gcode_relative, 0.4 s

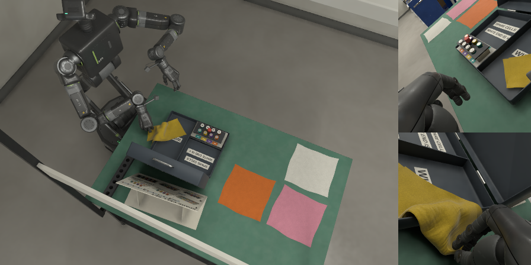R 470 -130 832, 5 -1 -100, 82 -57 4, 0, tips 14 37 125, 25 48 125, 6 50 125, -9 40 59, -21 40 53. L 454 111 983, 2 -7 -100, -100 0 -2, 53, tips 15 -13 124, 24 -80 126, 6 -80 125, -10 -40 66, -21 -39 60. Base. Camera 1241 -670 2564, -27 36 -90, 81 58 -1

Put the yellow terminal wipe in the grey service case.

T1 G91 G1 X0.8 Y0.1 Z31.9 A-0.2 B0.1 C0.3 S0.0
T1 M100 (ring) -0.9 1.3 -2.1
T1 M100 (little) -0.4 1.0 -1.0
T2 G91 G1 X0.0 Y0.0 Z0.0 A0.0 B0.0 C0.0 S52.8
